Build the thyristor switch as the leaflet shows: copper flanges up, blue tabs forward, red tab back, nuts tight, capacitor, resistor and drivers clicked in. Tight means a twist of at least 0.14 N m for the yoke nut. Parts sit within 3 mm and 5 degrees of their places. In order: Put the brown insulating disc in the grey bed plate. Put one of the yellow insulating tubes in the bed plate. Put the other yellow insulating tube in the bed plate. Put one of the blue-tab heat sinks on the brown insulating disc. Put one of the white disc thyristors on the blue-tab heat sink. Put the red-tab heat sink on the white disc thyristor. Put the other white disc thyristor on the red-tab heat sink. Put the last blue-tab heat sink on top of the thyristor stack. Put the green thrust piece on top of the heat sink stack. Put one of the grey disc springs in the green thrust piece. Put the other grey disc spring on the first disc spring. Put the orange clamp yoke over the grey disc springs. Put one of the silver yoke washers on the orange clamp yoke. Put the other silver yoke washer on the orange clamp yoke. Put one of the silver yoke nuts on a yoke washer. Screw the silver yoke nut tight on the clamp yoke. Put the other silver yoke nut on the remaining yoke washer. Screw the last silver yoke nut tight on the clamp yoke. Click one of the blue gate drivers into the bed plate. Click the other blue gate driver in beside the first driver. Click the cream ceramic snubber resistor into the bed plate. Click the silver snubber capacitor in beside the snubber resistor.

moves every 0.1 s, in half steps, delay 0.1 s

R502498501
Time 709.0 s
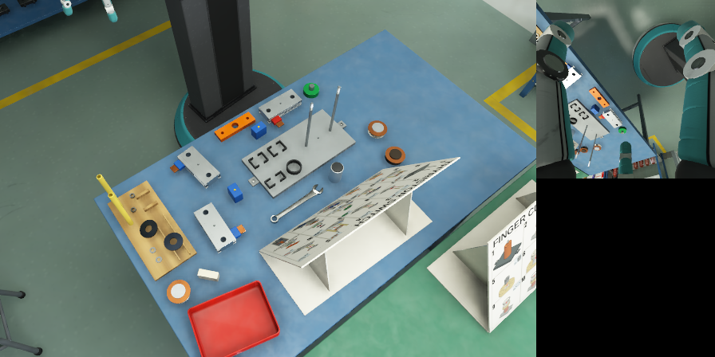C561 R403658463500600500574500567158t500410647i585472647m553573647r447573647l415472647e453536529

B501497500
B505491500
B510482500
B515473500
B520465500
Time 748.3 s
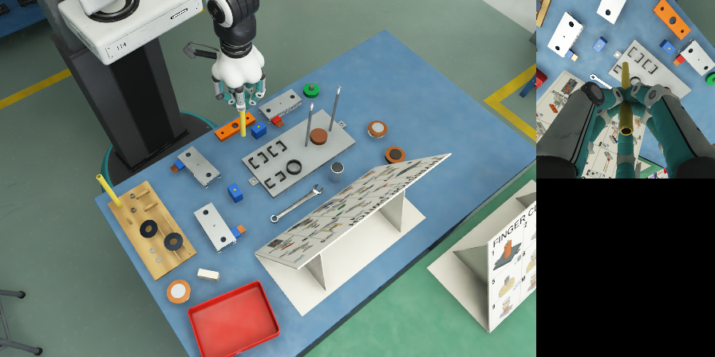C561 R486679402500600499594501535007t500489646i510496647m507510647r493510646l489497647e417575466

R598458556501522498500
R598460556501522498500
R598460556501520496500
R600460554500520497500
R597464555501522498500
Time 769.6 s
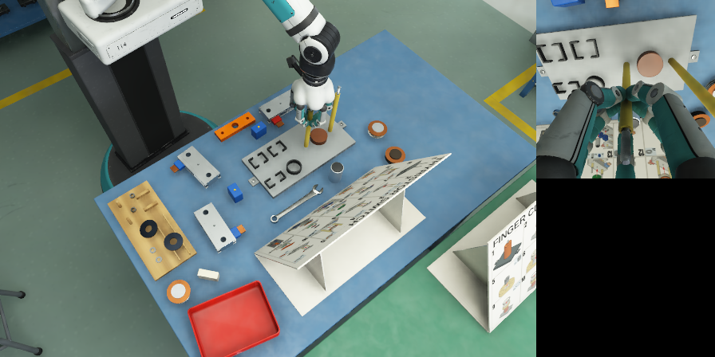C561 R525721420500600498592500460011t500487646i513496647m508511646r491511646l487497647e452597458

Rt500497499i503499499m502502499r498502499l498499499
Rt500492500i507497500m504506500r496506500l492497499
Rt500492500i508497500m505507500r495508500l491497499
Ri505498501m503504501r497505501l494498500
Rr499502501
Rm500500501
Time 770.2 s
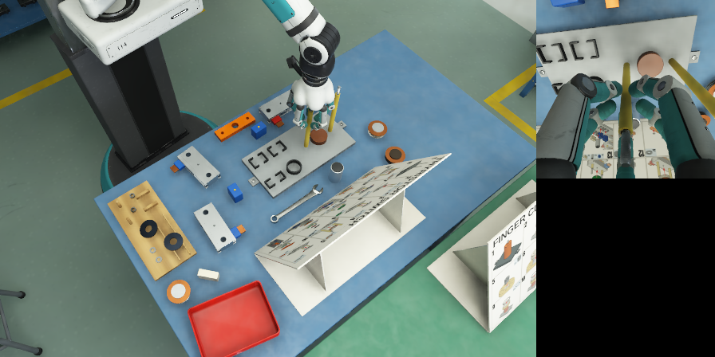C561 R525721420500600498592500460026t500480646i519494646m513517646r487517646l480494646e452597458

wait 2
R497476500
R497452500t500497501i503499500m501502500r499502500l498499501
R497436500t500494501i506498500m503505500r497505500l495498501
R496428499t500491500i509497500m505507500r495507500l492497500
R491422498500506500500t500489500i511497500m506509500r493509500l489496500
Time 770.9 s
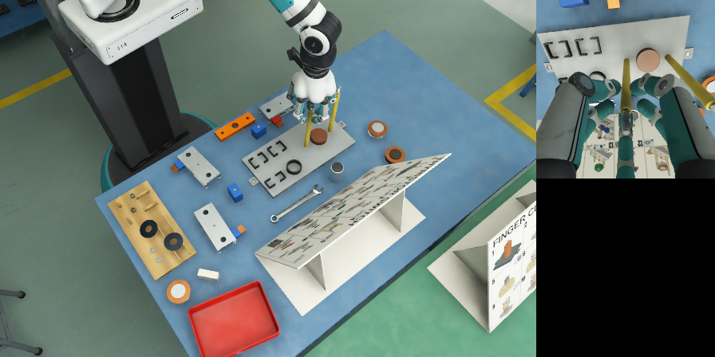C561 R525711420500600498592499460033t500475647i523492646m514520647r486520646l477493647e447592460

R485420496502516501500t500489500i511496500m507510500r493510500l488496500
R472434494503528500500t500489500i512496500m507510500r493510500l488496500
R460454489501540498500t500489500i512496500m507510500r493510500l488496500
R451478485501550498500t500488500i512496500m507510500r493510500l489496500
R447498484501558498500t500488500i511496500m507510500r493510500l489496500
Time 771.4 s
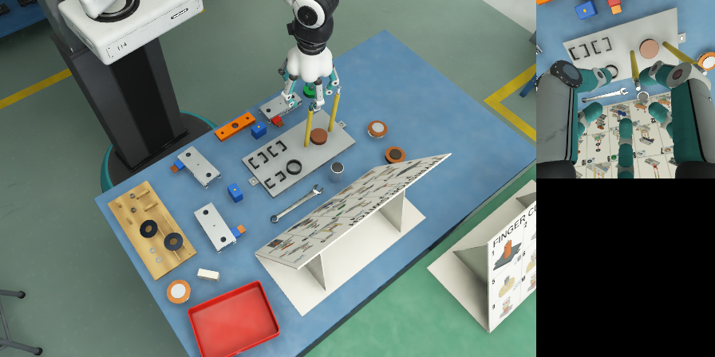C561 R518694418500600499579499438067t500458647i539487647m524533647r476534646l461487646e437585463

R444514484501562498500t500488500i511496500m507510500r493510500l489496500
R443524486503562500500t500489500i511496500m507510500r493510500l488496500
R444530484503560500500t500489500i512497500m507510500r492510500l488496500
R442532483503560500500t500489500i512497500m508510500r492510500l488496500
R441534485503560500500t500489500i512497500m508510500r493510500l488496500
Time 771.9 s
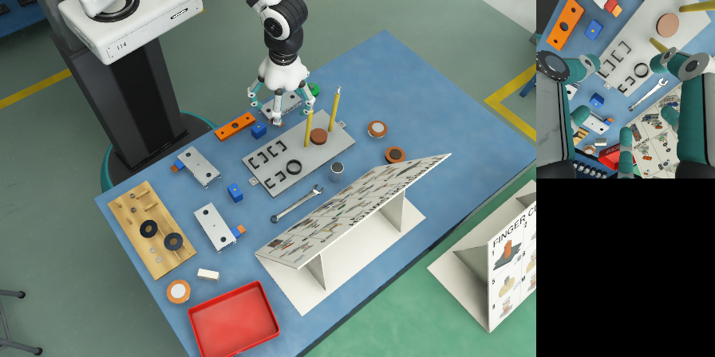C561 R503700413501600501531500405102t500440647i556482647m534548647r466548647l444482647e431582461

R443534486501560498500t500489500i512496500m507510500r493509500l489497500
R444532484501562498500t500488500i511496500m507510500r493509500l489497500
R444532484503562500500t500490500i509497500m506508500r494508500l491497500
R444534484503560500500
R442534483503560500500
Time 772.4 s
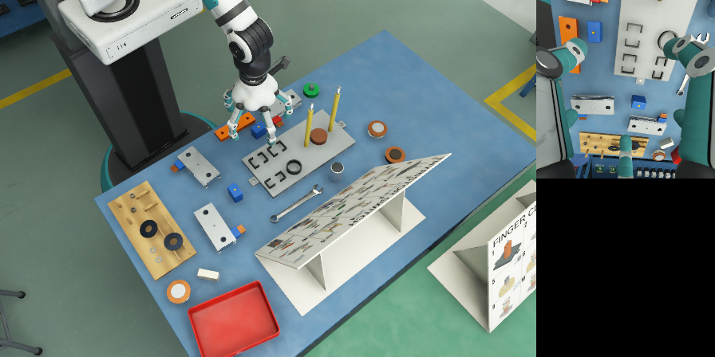C561 R488710409503600502473503404136t500423647i572477647m545562647r455561647l428477647e427581458

R442534483504560501500
R443534486504560501500
R444534484503560500500
R444534484503560500500
R444532484503560502500
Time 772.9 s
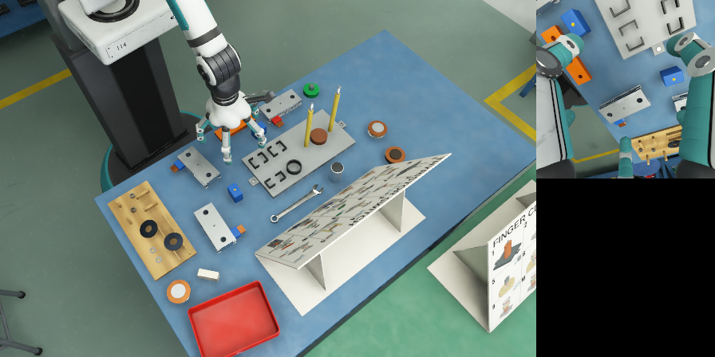C561 R475719405504600504428506431139t500422647i573476647m546563647r454563647l427476647e425582454

R444532484503560502500
R443534486504560501500
R443534486504560501500
R444534484503560502500
R444534484505560504500
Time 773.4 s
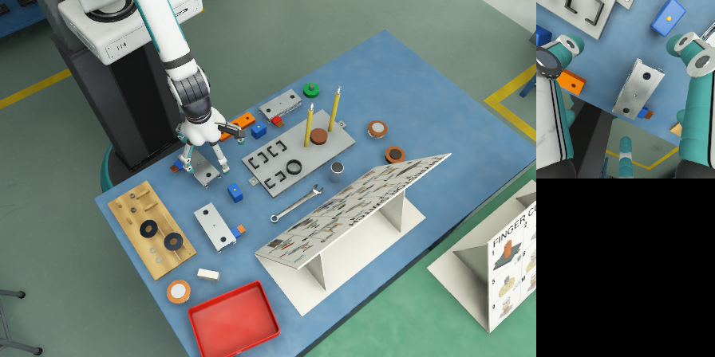C561 R458730400506600505401506489139t500422647i573476647m546563647r454563647l427476647e421584446

R447532487506558502500
R450530486504554501500
R456528489503546502500
R465524490503538502500
R475524493502526501500
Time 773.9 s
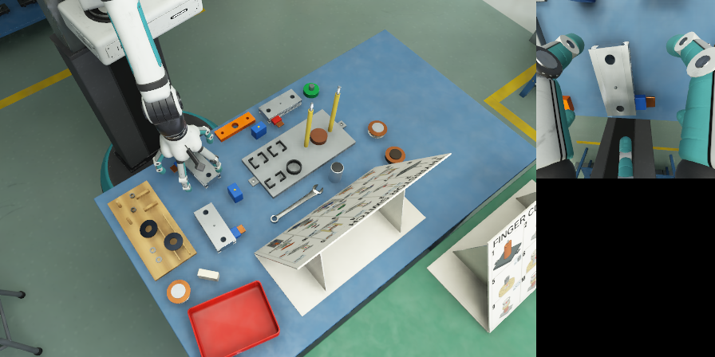C561 R446738397507600507407504535139t500422647i573476647m546563647r454563647l427476647e419588439

R484522498500516500500
R492514501
hold
hold
hold
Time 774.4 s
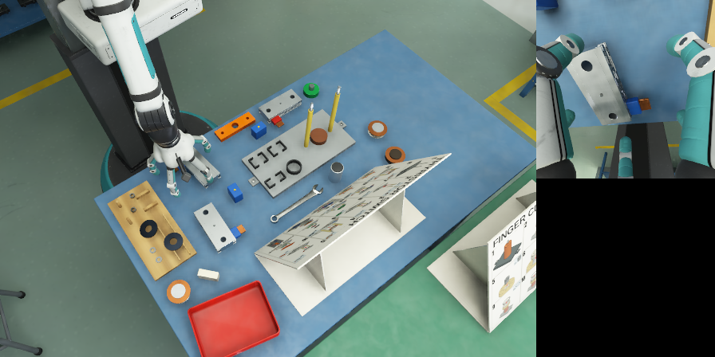C561 R442742396507600506412503548139t500422647i573476647m546563647r454563647l427476647e418590435

hold
hold
R500498500
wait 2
R499500502
hold
R499502502
R500516503
